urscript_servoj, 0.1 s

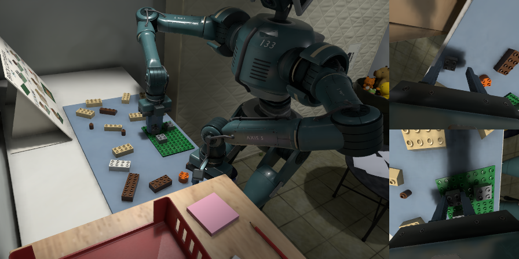R joints 90 41 -113 116 -100 70 -13, 379 -155 34, -1 -1 -100, -100 2 1, 30. L joints 98 51 -119 115 85 -67 84, 400 223 53, 1 0 -100, 35 -94 0, 59. Torso joints 343. Base. Camera 795 682 659, -49 -68 -55, -85 52 11
servoj([1.5793, 0.7177, -1.9789, 2.0169, -1.7413, 1.2196, -0.2252]) # right
rq_move(184) # right
servoj([1.7186, 0.8938, -2.0852, 2.0039, 1.4782, -1.1679, 1.4602]) # left
rq_move(117) # left
set_torso([0.343])
set_base([0.000, 0.000, 0.0000])

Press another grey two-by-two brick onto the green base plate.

servoj([1.5588, 0.7100, -1.9876, 1.9995, -1.7570, 1.2037, -0.2268]) # right
rq_move(253) # right
servoj([1.6928, 0.8844, -2.0916, 1.9881, 1.4593, -1.1487, 1.4579]) # left
set_base([0.000, 0.000, 0.0001])
